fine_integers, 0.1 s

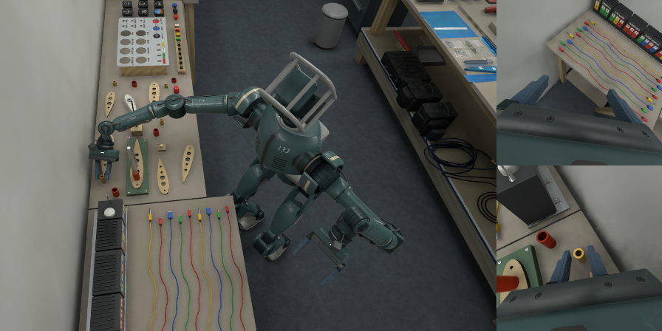R 675 -414 38, 52 52 -68, 71 -71 0, 32. L 361 439 305, 67 0 -74, 0 -100 0, 110. Base. Camera 838 532 1357, -44 -39 -81, -76 64 11
67506,-41369,3818,-24276,-10071,-10596,3163,36133,43922,30473,-29289,2,-11328,11000,0,0,0

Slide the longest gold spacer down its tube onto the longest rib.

67520,-41370,3832,-24279,-10074,-10590,863,36158,43913,30461,-29290,1,-11327,11000,-2,-4,-1
